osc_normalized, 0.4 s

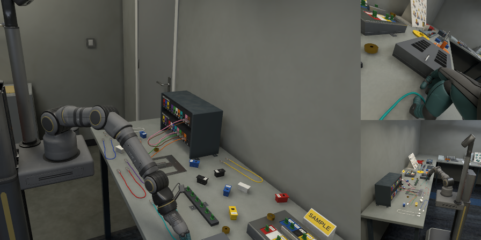R 366 -571 0, 26 -1 -97, -1 -100 0, 10, tips 14 24 91, 15 56 91, 5 37 62. Base. Camera -6 -1192 706, 44 82 -36, 89 -45 5

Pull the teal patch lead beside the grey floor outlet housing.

[-0.003, 0.003, 0.086, 0.000, 0.000, 0.000, 0.47, -0.005, -0.049, 0.004, -0.006, 0.041, 0.000, 0.000, 0.000, 0.000, 0.000, 0.000, 0.000]
